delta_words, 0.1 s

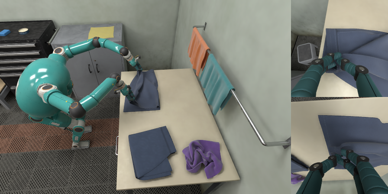R -100 911 813, 42 91 4, -8 -1 100, 0, tips 0 -4 145, 12 7 148, -12 -1 146. L -49 933 1180, 54 84 4, 8 -1 -100, 0, tips 0 0 143, 12 -4 147, -12 -16 144. Base. Camera 1802, 0 74 67, 100 0 0

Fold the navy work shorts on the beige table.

R left 1 tipaway 0t500522487i500479489m500485492 L right 0 tipright 1t500482488i500519490m500510496 B500500500
